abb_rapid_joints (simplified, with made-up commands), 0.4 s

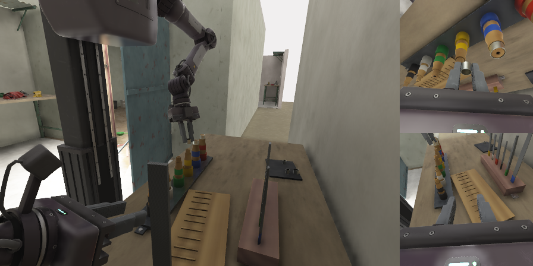R joints 31 75 -97 82 2 59 29, 305 -295 161, 16 91 -37, 98 -18 0, 38. L joints 45 66 -123 129 9 -46 -122, 222 145 146, 30 -25 -92, 63 78 0, 19. Torso joints 931. Base. Camera 505 -512 379, -33 90 -28, 94 34 2
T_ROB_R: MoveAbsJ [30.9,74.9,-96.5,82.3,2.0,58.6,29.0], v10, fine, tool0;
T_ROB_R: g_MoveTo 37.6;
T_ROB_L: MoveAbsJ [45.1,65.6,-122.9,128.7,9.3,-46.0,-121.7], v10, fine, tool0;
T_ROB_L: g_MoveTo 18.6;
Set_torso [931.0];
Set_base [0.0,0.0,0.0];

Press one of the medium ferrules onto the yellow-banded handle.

T_ROB_L: MoveAbsJ [43.7,64.5,-124.3,129.3,13.8,-47.3,-125.5], v40, fine, tool0;
T_ROB_L: g_MoveTo 0.0;
